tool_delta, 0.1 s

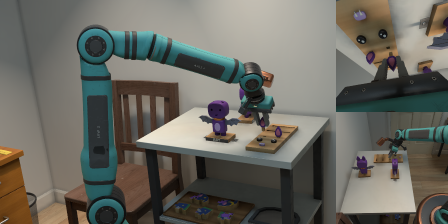R 307 570 1662, 23 90 37, -84 -1 55, 24. Camera 642, -3 28 96, 99 10 0

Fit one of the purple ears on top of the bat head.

R465539467500500500476
